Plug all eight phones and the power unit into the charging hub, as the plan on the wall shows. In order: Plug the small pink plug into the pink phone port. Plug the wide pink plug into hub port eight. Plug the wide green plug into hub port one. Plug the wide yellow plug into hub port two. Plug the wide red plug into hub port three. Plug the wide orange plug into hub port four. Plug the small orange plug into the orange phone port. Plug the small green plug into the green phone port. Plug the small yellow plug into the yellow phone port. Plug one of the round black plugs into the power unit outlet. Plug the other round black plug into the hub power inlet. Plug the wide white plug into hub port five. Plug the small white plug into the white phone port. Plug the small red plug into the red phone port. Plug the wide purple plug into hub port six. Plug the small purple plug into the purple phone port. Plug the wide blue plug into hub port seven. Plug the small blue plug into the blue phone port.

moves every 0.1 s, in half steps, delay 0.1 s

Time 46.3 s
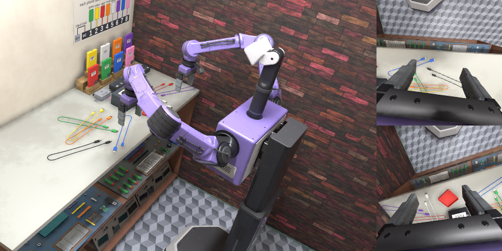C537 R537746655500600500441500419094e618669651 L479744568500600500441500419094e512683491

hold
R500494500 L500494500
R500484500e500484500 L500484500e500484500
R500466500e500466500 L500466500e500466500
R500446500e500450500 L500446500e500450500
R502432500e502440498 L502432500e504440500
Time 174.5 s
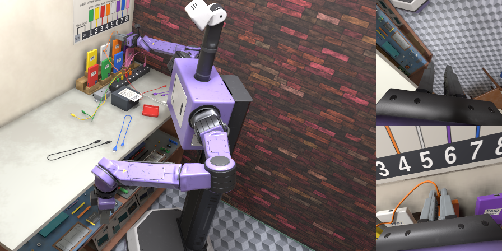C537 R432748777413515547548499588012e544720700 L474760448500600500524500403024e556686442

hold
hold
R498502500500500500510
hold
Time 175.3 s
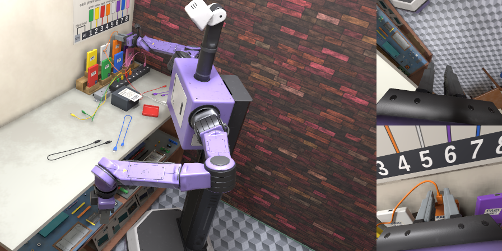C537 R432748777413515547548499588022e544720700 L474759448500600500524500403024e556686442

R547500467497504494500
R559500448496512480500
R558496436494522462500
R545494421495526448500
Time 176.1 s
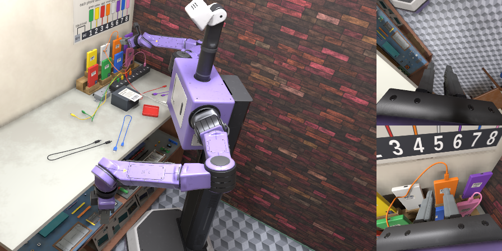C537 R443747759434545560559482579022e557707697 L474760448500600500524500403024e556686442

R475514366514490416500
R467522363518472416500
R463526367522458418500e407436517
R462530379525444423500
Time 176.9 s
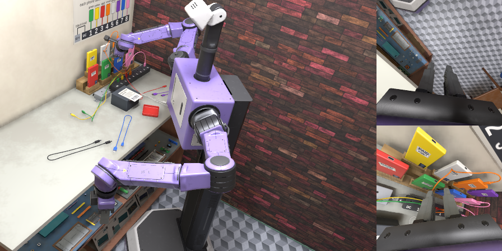C537 R434753722460572557491435576022e536686703 L474760448500600500524500403024e556685442

R472526418527418445500e454488500
R475526422527418447500
R477528424529416449500
R477528424532416451500
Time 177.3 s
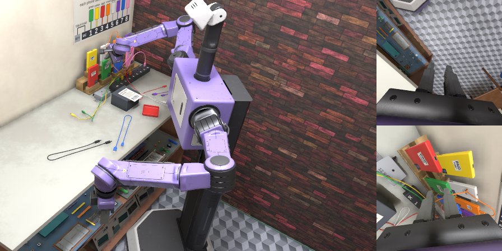C537 R430757709459576551443436551022e528684703 L474760448500600500524500403024e556685442

R479528426532414453500
R479528426532414455500
R479528428532414457500
R477528426534414459500e456510498
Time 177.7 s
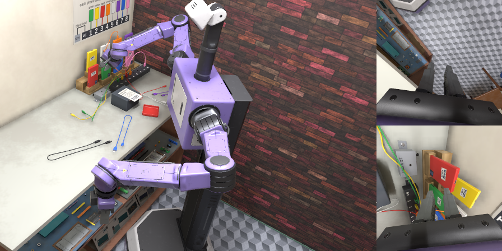C537 R427761697457579545414449507022e522684703 L474760448500600500524500403024e556685442

R477528426536412460500
R477530422537412462500
R476532418537414462500
R474534414539416464500
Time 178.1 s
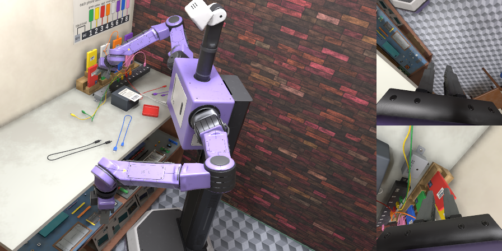C537 R423766686455580539414472457022e515687703 L474760448500600500524500403024e556685442

R471540410539420466500
R466552395530438473500
R462568379519460484500
R462590371509480491500
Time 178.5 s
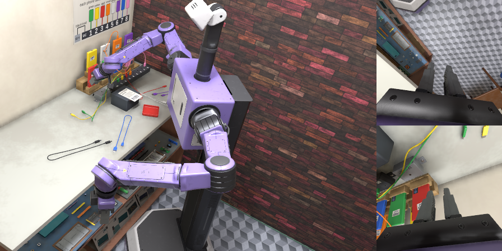C537 R419772671453581536436497423022e506697702 L474759448500600500524500403024e556685442

R464608377
R475606402
R483590431
R492558461
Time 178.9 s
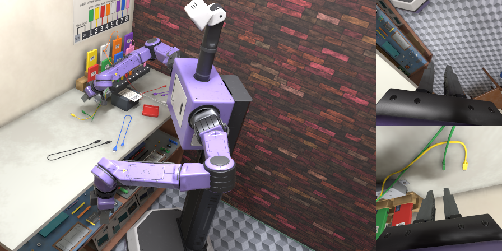C537 R413788653454581536440501420022e493718695 L474760448500600500524500403024e556685442

R498530482
hold
hold
R500502500
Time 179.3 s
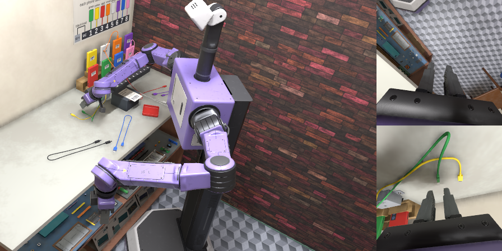C537 R413793650453581536440501420022e490724692 L474760448500600500524500403024e556685442

hold
R500504500500502500500
R500524500498516502500
R498544498498528502500
R498556498498528502500
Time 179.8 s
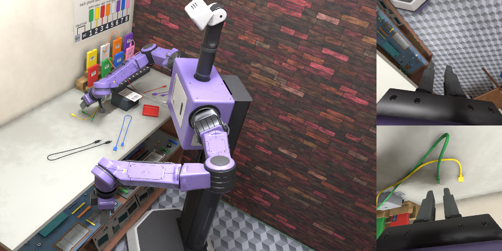C537 R413795650454581537437500422022e489725691 L474759448500600500524500403024e556685442

R498552498500518500500
R500540500
R500526500
R502514500
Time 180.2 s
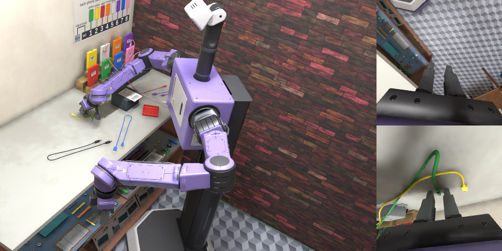C537 R412803649458581541430500429022e487730687 L474760448500600500524500403024e556685442

hold
hold
R500500500500500500479
hold
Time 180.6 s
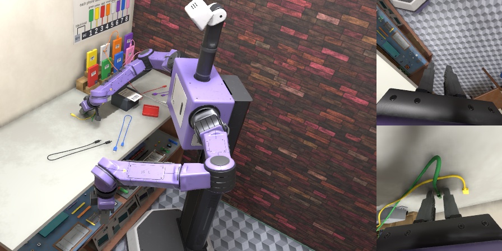C537 R412804649458581541430500429017e487731687 L474760448500600500524500403024e556685442

hold
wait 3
R508472497
R520442496500502502500e508476517
R534402499498514504500e513458529
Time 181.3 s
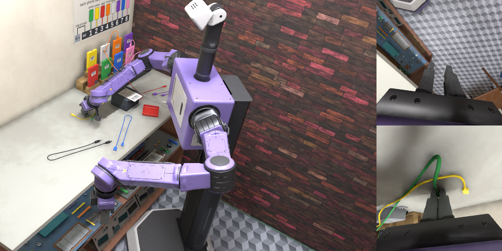C537 R412804649458581541430500429006e487731687 L474760448500600500524500403024e556685442

R545378506495530511500e513450529
R550374519492552519500e513448529
R551386533488570525500e514454525
R549404548487584533500
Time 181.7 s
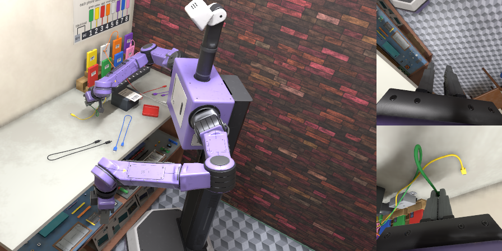C537 R418787650459580544422495438006e489723691 L474760448500600500524500403024e556685442

R545418556485590538500
R540432563484590544500
R536440565484588548500
R530446565485588550500
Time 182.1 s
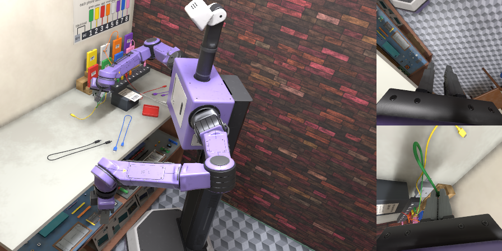C537 R426773658467577555406475479006e492717695 L474760448500600500524500403024e556685442

R526452566485586552500
R522456564483584552500
R518460565483582554500
R514464563485582554500
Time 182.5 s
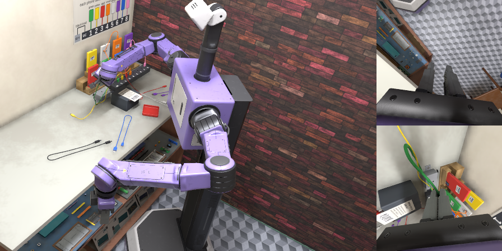C537 R430765668474574562417450525006e496710698 L474760448500600500524500403024e556685442

R510466561485582556500
R506468560487582555500
R504472560487580557500
R500474560489580557500
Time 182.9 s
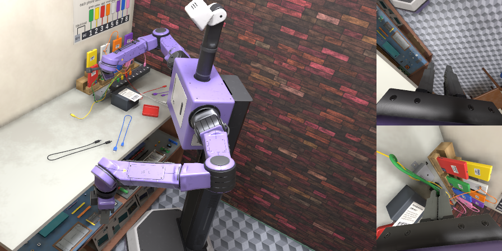C537 R432760677480573566454434559006e500704701 L474760448500600500524500403024e556685442

R500478560489580557500
R498480560491580557500
R496484561491582557500
R492488561493582557500
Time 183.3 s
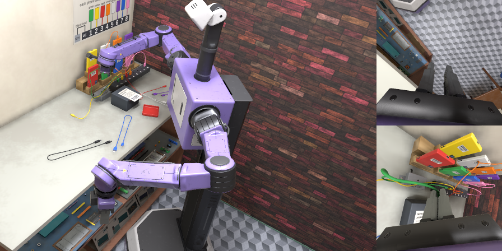C537 R432756687487572568505432573006e502701701 L474760448500600500524500403024e556685442

R490490559495582557500
R490496559497584557500
R488498559499584554500
R486502562501586554500
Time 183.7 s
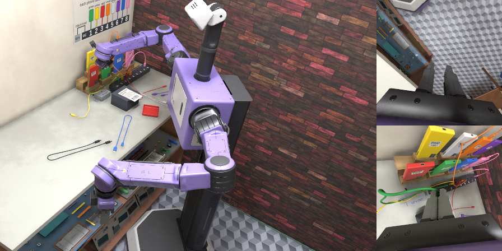C537 R430755696496572570555443561006e503701701 L474760448500600500524500403024e556685442

R484504562503586552500
R484508562507588550500
R484512564509588547500
R486512566512590545500
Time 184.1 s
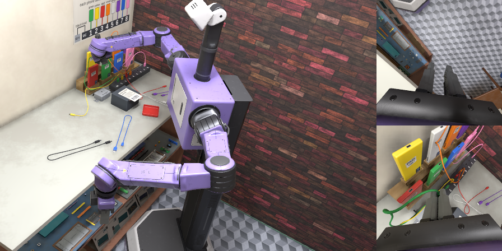C537 R428755706509572569590464526006e500704700 L474760448500600500524500403024e556685442

R486514570516590543500
R491512579520588540500
R494512587521582534500
R500510588516560525500
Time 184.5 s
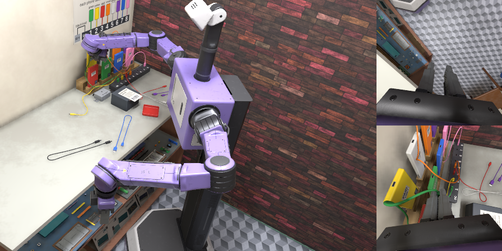C537 R425757717525571566596487477006e493708697 L474760448500600500524500403024e556685442

R506508582
R507504558
R505500534
hold
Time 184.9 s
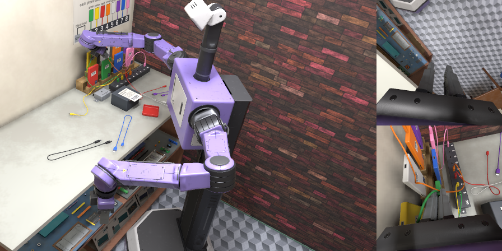C537 R426759729535570562588499452006e490711695 L474760448500600500524500403024e556685442

R500498504502500500500
hold
hold
hold
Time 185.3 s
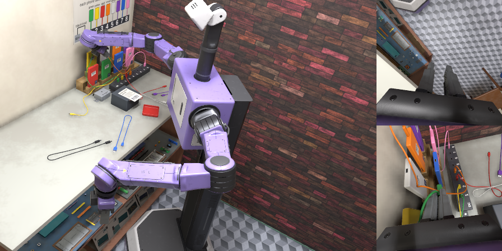C537 R426759731535569563588500452006e490711695 L474760448500600500524500403024e556685442

R500500498
R502500498498498502500
R500506496
R502512498
R500518498
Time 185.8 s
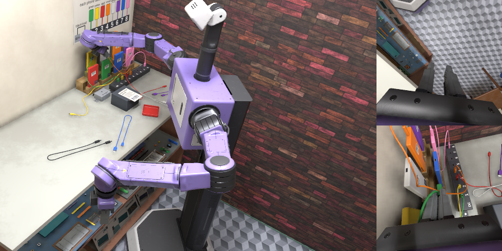C537 R426759731534570563588500452006e491710696 L474760448500600500524500403024e556685442

R500520500
R500520500
R500522500
R500526500
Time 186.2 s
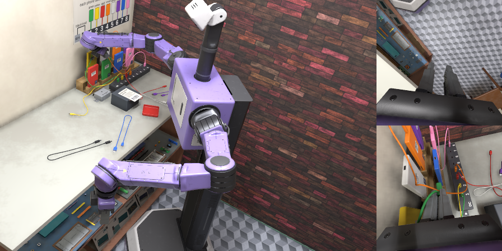C537 R426761731534569564588501453006e490711696 L474760447500600500524500403024e556685442

R498530500
hold
hold
R498514502
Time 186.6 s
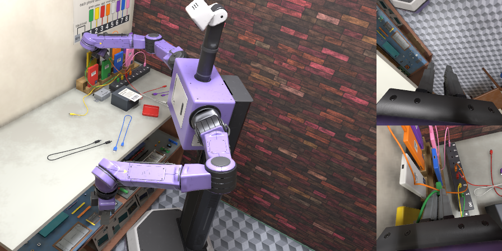C537 R426762731534569564588501452006e490712695 L475760447500600500524500403024e556685442

R498506502
R498504502
hold
hold
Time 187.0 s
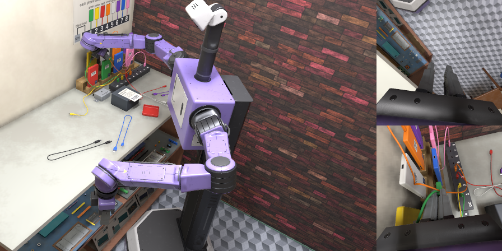C537 R426762731534569564588501453006e490711695 L474760447500600500524500403024e556686442

hold
R500500500500500500500
hold
hold
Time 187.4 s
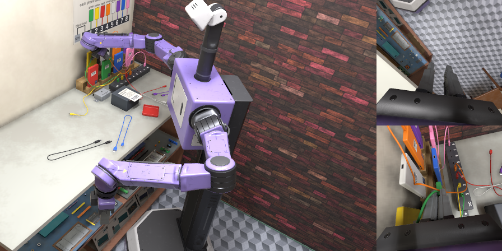C537 R426762731534570563588500452006e491711696 L474760447500600500524500403024e556685442

hold
R500500500
R500500500500500500515
hold
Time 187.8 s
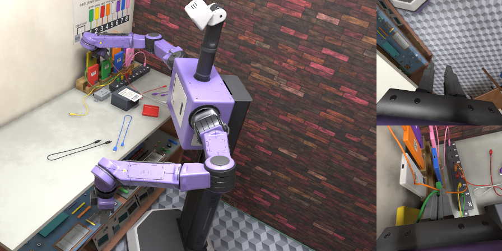C537 R426762731534570563588500453006e491711696 L474759448500600500524500403024e556685442

hold
R495490486
R487474467
R478464442495490492500
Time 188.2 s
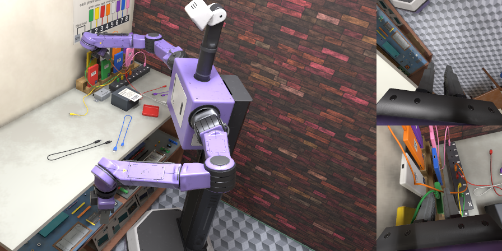C537 R426762731534570563588500452021e490711696 L474759448500600500524500403024e556685442

R476460420488476479500
R478466416480458464500
R483476421475444452500
R485486431473434446500
